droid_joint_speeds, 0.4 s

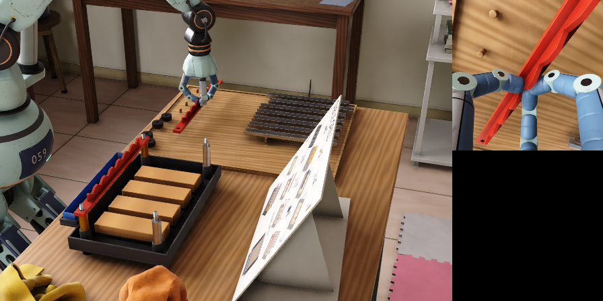R joints -34 30 103 -9 39 41, 389 281 824, 1 0 -100, 100 0 1, 2, tips 0 -12 132, 7 5 131, -4 5 131. Torso joints 211. Base. Camera 1010 -1247 1585, -30 82 -48, 94 33 -1

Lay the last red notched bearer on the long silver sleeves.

[0.38, -0.24, 0.11, 0.11, 0.09, -0.49, 0.92, 0.000, 0.000, 0.000, 0.000, 0.000, 0.000, 0.000, 0.000, 0.000, 0.000, 0.000, 0.000, 0.000]
